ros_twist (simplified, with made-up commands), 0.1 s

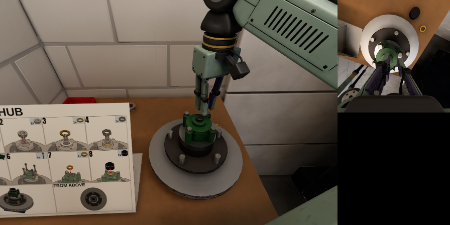R 579 -73 237, 0 0 -100, 46 -89 0, 19. Base. Camera 241 5 489, 76 5 -65, 7 -100 0

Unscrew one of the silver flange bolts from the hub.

twist: {linear: {x: 0.052, y: -0.040, z: -0.023}, angular: {x: 0.01, y: -0.03, z: -0.54}}
gripper: {position: 0.019}
cmd_vel: {linear: {x: 0.000, y: 0.000}, angular: {z: 0.00}}
